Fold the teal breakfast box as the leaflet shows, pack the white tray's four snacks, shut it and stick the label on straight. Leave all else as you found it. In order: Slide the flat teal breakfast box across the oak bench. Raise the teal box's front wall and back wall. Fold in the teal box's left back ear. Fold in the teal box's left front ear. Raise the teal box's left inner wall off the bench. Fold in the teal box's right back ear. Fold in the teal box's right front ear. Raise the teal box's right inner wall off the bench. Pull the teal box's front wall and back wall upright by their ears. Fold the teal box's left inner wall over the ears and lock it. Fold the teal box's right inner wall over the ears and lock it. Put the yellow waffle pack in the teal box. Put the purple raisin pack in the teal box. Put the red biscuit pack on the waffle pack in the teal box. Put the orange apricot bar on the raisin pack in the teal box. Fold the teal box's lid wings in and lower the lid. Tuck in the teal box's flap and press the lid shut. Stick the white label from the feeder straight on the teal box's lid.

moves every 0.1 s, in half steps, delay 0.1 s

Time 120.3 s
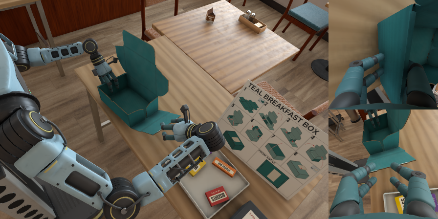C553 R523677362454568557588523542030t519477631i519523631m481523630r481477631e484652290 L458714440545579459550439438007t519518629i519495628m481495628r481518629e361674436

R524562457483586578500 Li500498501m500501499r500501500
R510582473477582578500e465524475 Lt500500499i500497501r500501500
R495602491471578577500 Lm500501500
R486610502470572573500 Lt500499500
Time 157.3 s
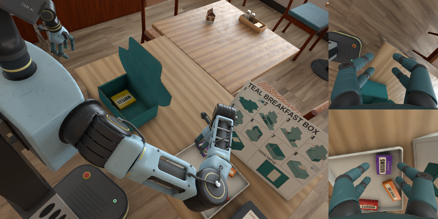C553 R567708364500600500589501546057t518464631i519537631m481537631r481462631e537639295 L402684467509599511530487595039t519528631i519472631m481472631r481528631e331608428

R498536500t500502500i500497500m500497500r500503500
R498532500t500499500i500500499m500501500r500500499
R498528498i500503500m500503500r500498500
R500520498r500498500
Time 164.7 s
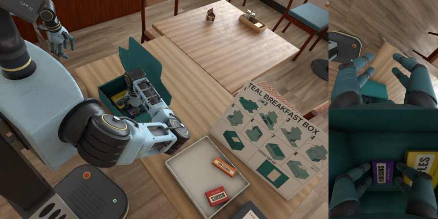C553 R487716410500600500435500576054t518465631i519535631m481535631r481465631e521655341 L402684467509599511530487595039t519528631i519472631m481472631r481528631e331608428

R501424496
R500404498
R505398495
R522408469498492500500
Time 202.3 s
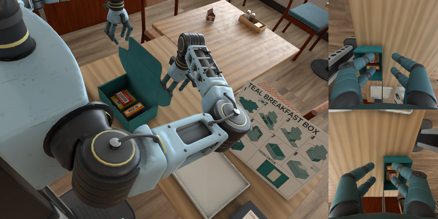C553 R523661399490599507424497435036t518474631i519526631m481525631r481474631e539601320 L467661465505599489576503565035t519526631i519474631m481474631r481525631e395605437

R482558514 L513558476
R487546508 L508544483
R492528503502500498500 L506528487
R496512499
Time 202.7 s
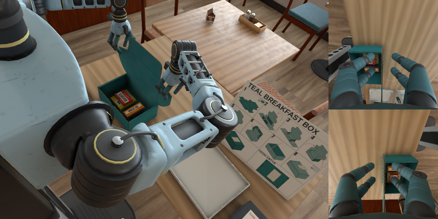C553 R521670402489599507424496435036t518474631i519526631m481525631r481474631e536605322 L469669462505599489576503565035t519526631i519474631m481474631r481525631e396608436

hold
hold
hold
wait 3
L501498496
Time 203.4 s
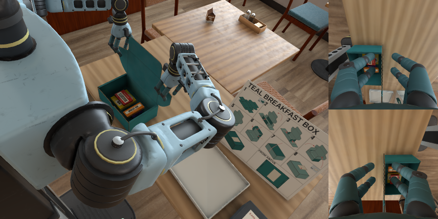C553 R520671402490599508424497435036t518474631i519526631m481525631r481474631e535605323 L470671462506599489576503565035t519526631i519474631m481474631r481525631e397609436

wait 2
Rt500505500i500495500m500495500r500505500 Lt500495500i500504500m500505500r500496500
hold
Rt500505500i500495500m500495500r500505500 Lt500495500m500505500r500496500
Rt500505500i500495500m500495500r500505500 Lt500495500i500504500m500505500r500496500
Rt500505500i500495500m500495500r500505500 Lt500495500i500504500m500505500r500496500
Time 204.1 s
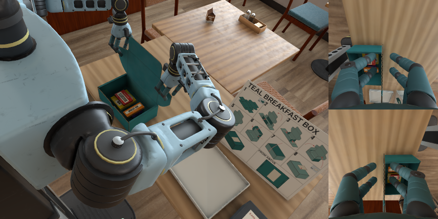C553 R520671402490599508424497435027t518479631i519522631m481521631r481478631e535605323 L470671462506599489576503565028t519521631i519478631m481478631r481522631e397609436

Rt500505500i500495500m500495500r500505500 Lt500495500m500505500r500496500
Rt500505500i500495500m500495500r500505500 Lt500495500i500504500m500505500r500496500
Rt500505500i500495500m500495500r500505500 Lt500495500m500505500r500496500
Rt500505500i500495500m500495500r500505500 Lt500495500i500504501m500505500r500496500
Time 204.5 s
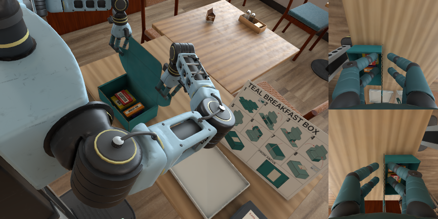C553 R520671402490599508424497435016t518484631i519516631m481516631r481483631e535605323 L470671462506599489576503565018t519515631i519481630m481483631r481518631e397609436

Rt500505500i500495500m500495500r500505500 Lt500495500i500504501m500505500r500496500
Rt500505500i500495500m500495500r500505500 Lt500495500i500504500m500505500r500496500
Rt500505500i500495500m500495500r500505500 Lt500495500i500505500m500505500r500496500
Rt500505500i500495500m500495500r500505500 Lt500495500i500505500m500505500r500496500
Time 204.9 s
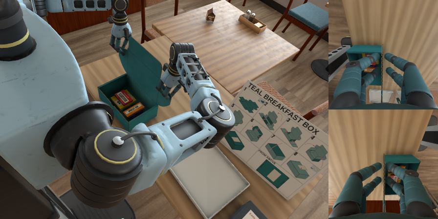C553 R520671402490599508424497435005t518490631i519511631m481511631r481489631e535605323 L470671462506599489576503565008t519509631i519486631m481489631r481514631e397609436

Rt500504500i500494500m500495500r500505500 Lt500498500i500505500m500501500r500501500
Rt500502499i500497499m500497499r500502499 Lt500500499i500505500
Rt500505497i500492496m500492496r500507496 Lt500498499i500501499m500502499r500501500
Rt500508496i500487493m500488494r500511494 Lt500494498i500505498m500507497r500494498
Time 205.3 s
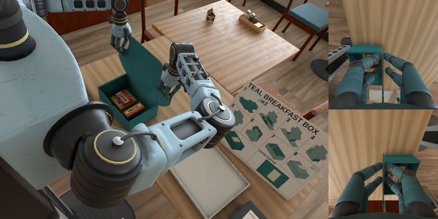C553 R520671402490599508424498435000t518493632i519509632m481508632r481492632e535605323 L469671461506599489576503565001t519507631i519490632m481490632r481512631e397609436

Rt500509496i500486493m500487493r500513494 Lt500491497i500509496m500512495r500489496
Rt500508496r500512494 Lt500490495i500513494m500515493r500486494
Lm500513494r500490496
hold
Lt500491496
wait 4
R497498495500504500500 L497498495502494500500
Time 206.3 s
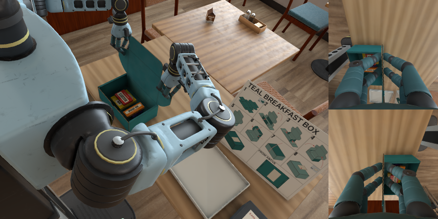C553 R520671402490599508424497435000t518493631i519508631m481507631r481493631e535605323 L470671461506599489576503565000t519505631i519491631m481493631r481507629e397609436

R495498493500514500500 L495496493502486500500
R489498490500530500500 L492496487502470500500
R482498485498550500500e505500493 L488496482502450500500
R476498485498566500500 L485498476502434500500
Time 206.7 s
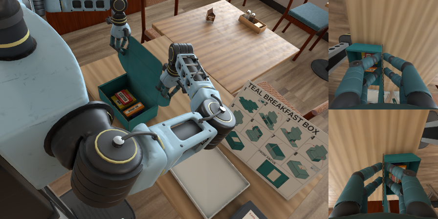C553 R519671402491599508418497443000t518493631i519507631m481507631r481493630e535606322 L469671461506599490568503573000t519505631i519491631m481493631r481507629e395608435

R472498486498576498500 L486496470502424500500
R469498490500582498500 L486498466502420500500
R467498491500582498500 L490498466500418500500
R466498495500584498500 L493498465500418500500e480492497
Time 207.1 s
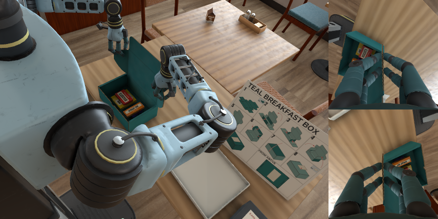C553 R515671400497599510401498484000t518493631i519507631m481507631r481493630e536606321 L466671457509599496531501595000t519505631i519491631m481493631r481507629e389607434

R464498497500584498500 L497498463502418500500
R464500501503584496500 L497500461503418496500
R462502501507582495500 L498502457505418493500
R459504503511582491500 L496504455506418489500
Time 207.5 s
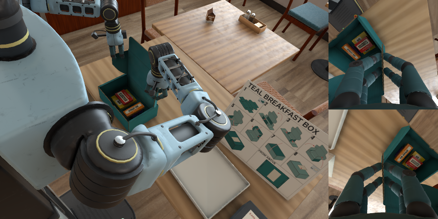C553 R508672400505599511408500538000t518493631i519507631m481507631r481493630e533610322 L466671450512599503477499597000t519505631i519491631m481493631r481507630e384606433

R457506502514580490500e473516519 L496506455508418485500
R454514496523574483500 L490514454511426475500
R448524483534562472500 L476524450522440461500
R442538470546542460500 L463538448533458450500
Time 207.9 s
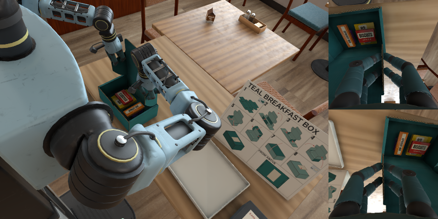C553 R502673400517597515430501571000t518493631i519507631m481507631r481493630e529612325 L465673444518597515441499581000t519505631i519491631m481493631r481507629e381606432

R441552460553522451500i500489494r500510495 L453552447542478441500
R445562456554508445500 L452562451547494440500
R453570459552500441500 L455568458549504440500
R464564467543496447500 L465564463543508449500
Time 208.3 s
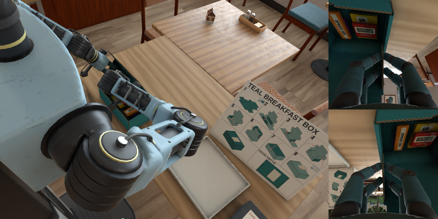C553 R493681395547580538440497580000t518493631i519507631m481508631r481494630e524619324 L458681437544580542430501571000t519505631i519491630m481492631r481506629e369599428

R475550474532494458500 L474550470533508462500
R486532482520496474500 L485532478523506477500
R494516487510498487500 L492516487
Lt500491496m500511495
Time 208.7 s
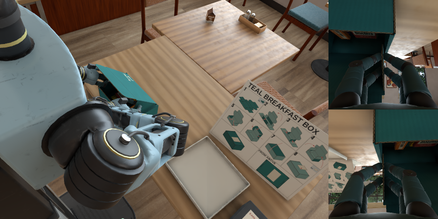C553 R489689391562559552437497578000t518493631i519507631m481507631r481493630e515626325 L454689433561559553433503574000t519505631i519491631m481493631r481508630e365606422

R501502496 L498500498502500498500
hold
hold
hold
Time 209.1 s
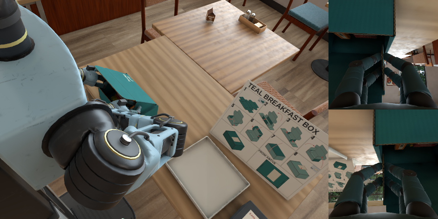C553 R489689391563558552437497578000t518493631i519507631m481507631r481493630e514627325 L454689433562558553434503575000t519505631i519491631m481493631r481508630e365607421

hold
Lt500496498i500506498m500505498r500495498
Lt500499500i500499500m500501500r500501500
Lt500502500i500498500m500498500r500502500
L500500498t500504500i500496500m500496500r500504500
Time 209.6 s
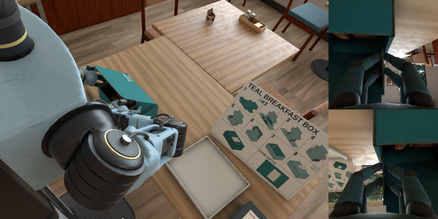C553 R489689391563558552437497578000t518493631i519507631m481507631r481493630e514627325 L454689433562558553433503575000t519506631i519490631m481492631r481509630e365607421

Lt500513499i500490499m500489499r500511500
Lt500526499i500478500m500478500r500524501
Lt500535497i500468500m500469500r500533501
Lt500534498i500470500m500469500r500531501
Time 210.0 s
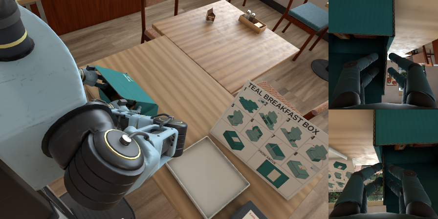C553 R489689391563558552437497578000t518493631i519507631m481507631r481493630e514627325 L454689433562558553433503575031t519524631i519477631m481479631r481523631e365607421

Lt500519500r500520500
Lt500507501
Li500496500
Lt500498501
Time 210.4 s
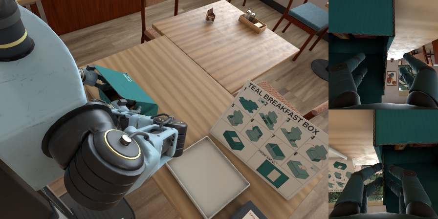C553 R489689391563558552437498578000t518493631i519507631m481507631r481493630e514627325 L454689433562558553433503575080t519549631i519452631m481453631r481548631e365607421

hold
Lt500499500
hold
Le510492514
hold
Le515488520
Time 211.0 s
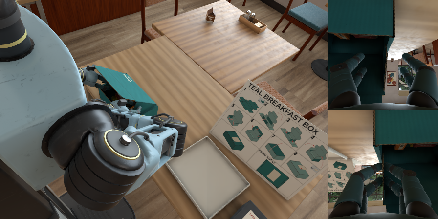C553 R489689391563558552437498578000t518493631i519507631m481507631r481493630e514627325 L454689433562557553433503575080t519548631i519452631m481453631r481548631e365607421

L497496495
L491492491
L480486483502502502500
L467476473
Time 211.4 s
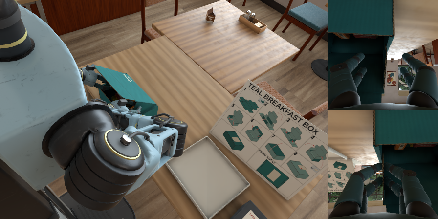C553 R489689391563558552437498578000t518493631i519507631m481507631r481493630e514627325 L453688432562558553433502575080t519548631i519452631m481452631r481548631e367605424

L450468479504504503500
L431462505
L422462542499502504500
L427462577495502509500
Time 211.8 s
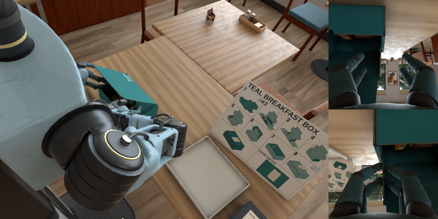C553 R489689391563558552437498578000t518493631i519507631m481507631r481493630e514627325 L444683431562558553435500576080t519548631i519452631m481452631r481548631e365597425

L453466591487500520500
L497470580478500529500
L536474561471498534500
L561474545469498536500e509488505
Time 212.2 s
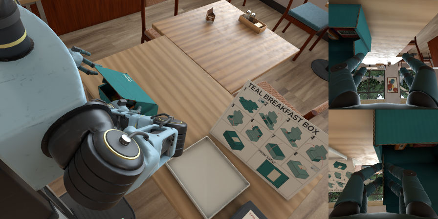C553 R489689391563558552437498578000t518493631i519507631m481507631r481493630e514627325 L437678445554569547435499576080t519548631i519452631m481452631r481548631e366578428

L572474538469498536500e507522507
L576476535467498538500
Rt500509496r500509496 L576478533465500538500
L582484521460502539500
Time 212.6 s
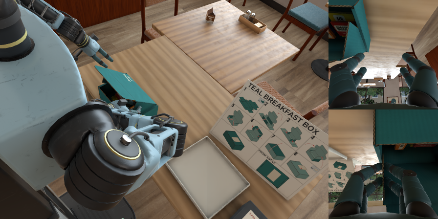C553 R489689391563558552437498578000t518493631i519507631m481507631r481493630e514627325 L449675453536586535434498575080t519548631i519452631m481452631r481548631e367580429

L603492500458502541500e593692502
L623500472460504539500
L631510441471504532500
L624518420483504522500
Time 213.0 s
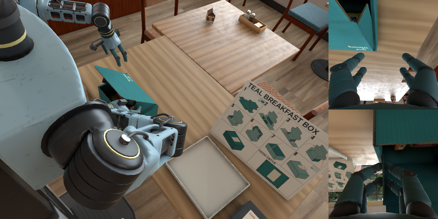C553 R489689391563558552437498578000t518493630i519507631m481507630r481493630e514627325 L465674453515598512434501576080t519548631i519452631m481452631r481548631e379609430

L613526410490502515500
L609528408492500511500
L607530408492500511500
L603530409492500511500
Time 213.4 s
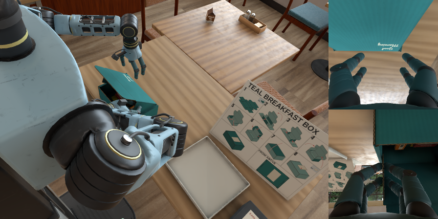C553 R489689391563558552437498578000t518493630i519507631m481507631r481493630e514627325 L485679439505600505435500576080t519548631i519452631m481452631r481548631e403623428

L593532412493500509500
L569534421493500507500
L537536436
L508532455
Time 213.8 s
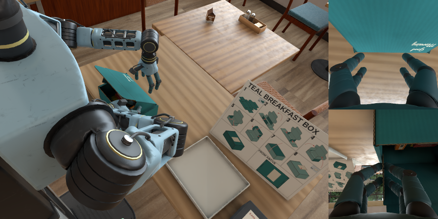C553 R489689391563558552437498578000t518493630i519507631m481507631r481493630e514627325 L500685423499600500435500576080t519548631i519452631m481452631r481548631e424629420

L494524471
L492516483
hold
hold
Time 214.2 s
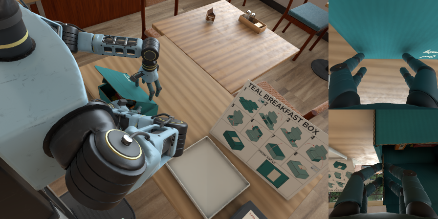C553 R489689391563558552437498578000t518493630i519507631m481507631r481493630e514627325 L500689420499600500435500576080t519548631i519452631m481452631r481548631e424630419

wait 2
Rt500505498i500493497m500492497r500506498
Rt500501500i500499500m500499500r500501500 L501498496
Rt500498500i500502500m500502500r500498500
Rt500496500i500504500m500504500r500496500
Rt500492500i500508500m500508500r500492500
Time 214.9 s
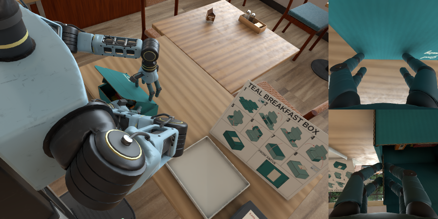C553 R489689391563558552437498578000t518492631i519508631m481509631r481492631e514627325 L500689419500600500435500576080t519548631i519452631m481452631r481548631e424630419

Rt500484500i500514500m500514500r500485500
Rm500512500r500488500
Rt500492500m500508500
Rt500499500
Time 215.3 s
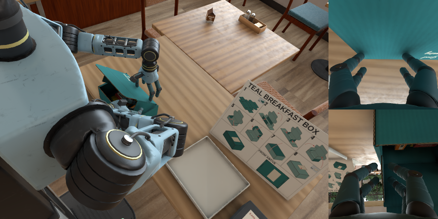C553 R489689391563558552437498578025t518478631i519519631m481520631r481481631e514627325 L500689419499600500435500576080t519548631i519452631m481452631r481548631e424630419

hold
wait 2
R497498495
R493494491 Lt500501501
R484486484500498498500e501494506
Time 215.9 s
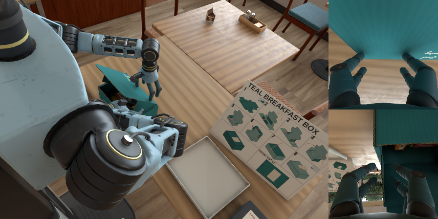C553 R489689391563558552437497578030t518477631i519523631m481523631r481477631e514627325 L500689419499600500435500576080t519548631i519452631m481452631r481548631e424630419

R474476472498496498500
R472468456 L498500498
R489464434496498497500
R518464414498498500500
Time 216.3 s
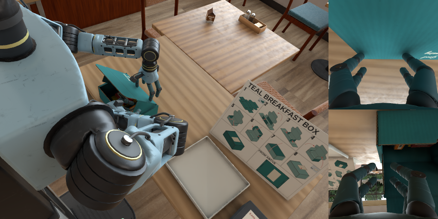C553 R486686387562558553436498577030t518477631i519523631m481523631r481477631e514626325 L500689419499600500436500576080t519548632i519452631m481452631r481548631e424630419

R550464400499500508500r500500501 Lt500500499
R563464410501500524500e605460425
R550466442501500553500e609446412
R527468477502500577500e602438401
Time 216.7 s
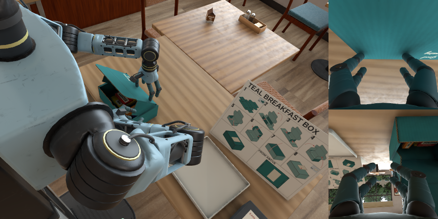C553 R491680372558561553435496576030t518477631i519523631m481523631r481477631e527623317 L500689419499600500436500576080t518548631i519452631m481452631r481548631e424630419

R508468503502500591500
R498468516503498595500
R495470520503498597500
R495470520505498600500 Li500499500
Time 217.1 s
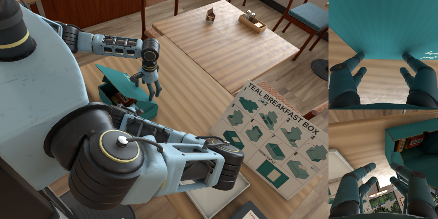C553 R493675371518582554446462575030t518477631i519523631m481523631r481477631e544611295 L500689419499600500435500576080t518548631i519452631m481452631r481548631e423630419

R495472520505498600500e534444416
R497472520505498596500
R499474520505498585500
R500476518504500575500e515454492
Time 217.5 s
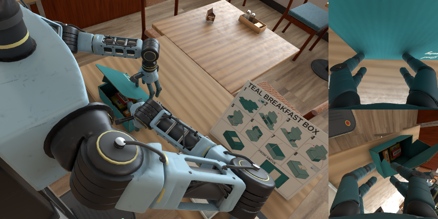C553 R491671373470578554474439574030t518477631i519523631m481523631r481477631e549603284 L500689419499600500435500576080t518548631i519452631m481452631r481548631e423630419

R502480518505502569500e502494488
R501482520504502571500e478556467
R499482520504502573500
R496482514506500563500
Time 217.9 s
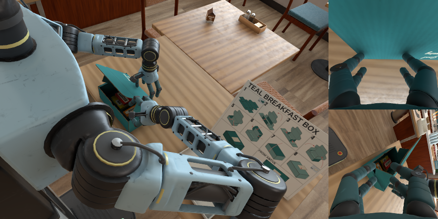C553 R490668377441559555502433574030t518477631i519523631m481523631r481477631e547607280 L500689419500600500435500576080t518548631i519452631m481452631r481548631e423630419

R499486510506500547500
R497492506504500527500
R498496502
hold
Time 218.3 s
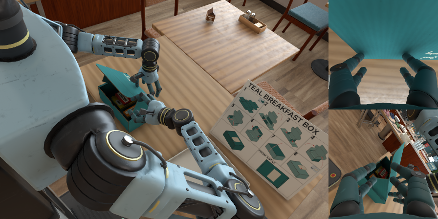C553 R490666378428541556519433572030t518477631i519523631m481523631r481477631e543615278 L500689419499600500435500576080t518548631i519452631m481452631r481548631e423630419

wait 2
Lt500500501
hold
R496500499
R496502501
Lt501500500
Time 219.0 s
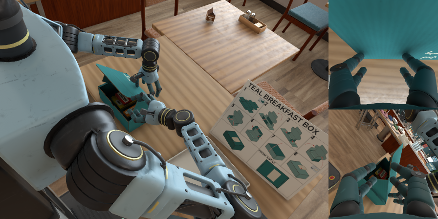C553 R490665378428540557520433572030t518477631i519523631m481523631r481477631e543615277 L500689419499600500435500576081t518548632i519452631m481452631r481548631e424630419

hold
hold
hold
R495496503498500502500 Lt500500499
R490494511495502505500
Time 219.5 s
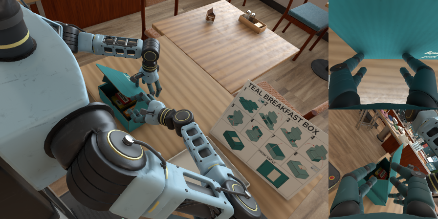C553 R490666379428540557520434572030t518477631i519523631m481523631r481477631e543616278 L500689419499600500436500577081t519548632i519452631m481452631r481548631e424630419

R485492524493502507500
R477492535493504507500
R470492540 Li500501500
R466496540
